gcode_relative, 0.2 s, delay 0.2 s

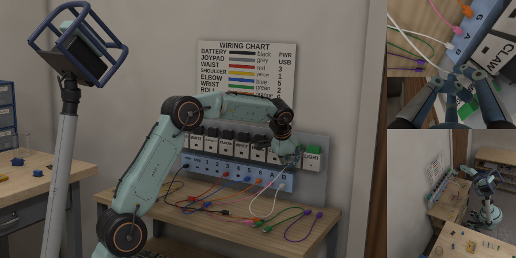R 600 -248 165, 52 3 -85, 85 -3 52, 19, tips 0 28 101, 11 6 147, -10 6 147. Base. Camera -942 -800 652, 83 51 -22, 53 -85 1

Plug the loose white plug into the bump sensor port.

G91 G1 X5.4 Y0.4 Z1.3 A0.0 B0.0 C0.0 S18.3
M100 (thumb) 0.0 0.1 1.0
